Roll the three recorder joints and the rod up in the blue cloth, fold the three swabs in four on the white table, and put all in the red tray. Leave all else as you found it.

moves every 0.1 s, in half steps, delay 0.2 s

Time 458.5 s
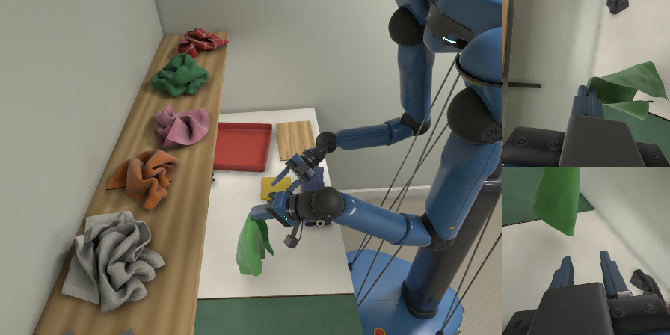C543 R502725459426541446433442547041e625698509 L485696411421552533555584501002e605701396

B448507501
B456506501
B468504500
B483502499
hold
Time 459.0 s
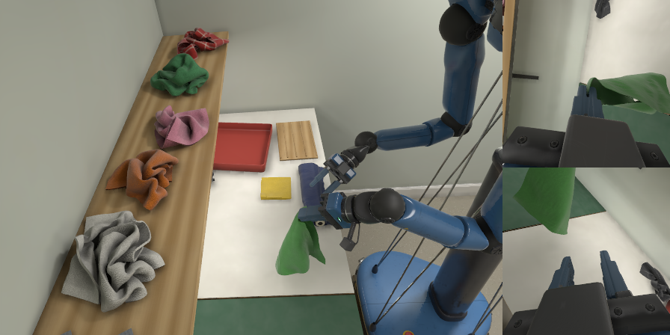C543 R536724455426540446434441547041e658698506 L520694406420550533554584501002e637701392

hold
hold
hold
hold
hold
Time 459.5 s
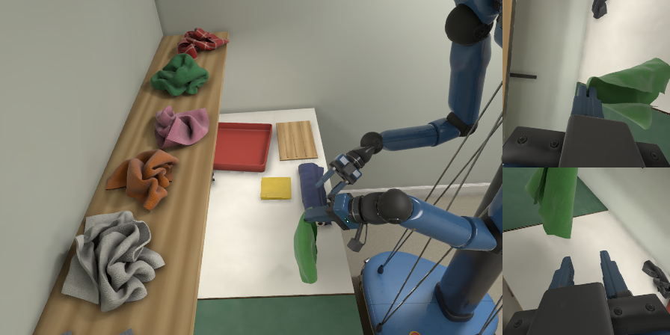C543 R536724456426541446434441547041e658698506 L520695407421551533554584501002e638701392

hold
hold
hold
hold
hold
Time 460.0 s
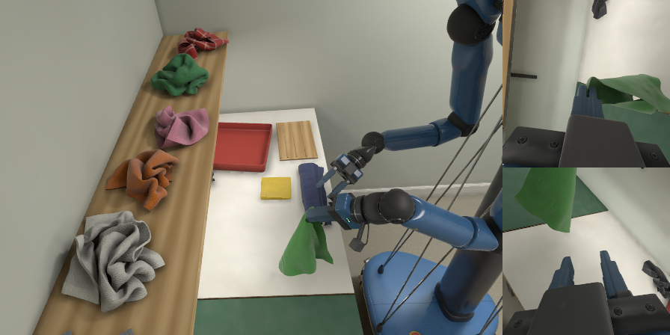C543 R537724455426540446434441547041e659698506 L521694406420551533554584501002e638701392

hold
hold
hold
hold
hold
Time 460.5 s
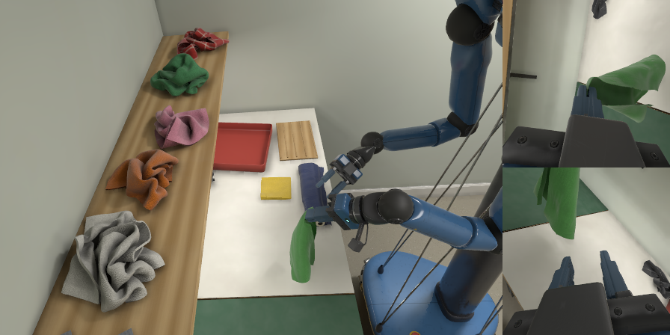C543 R537724455426540446434441547041e658698506 L521694406420551533554584501002e638701392

hold
hold
hold
hold
hold
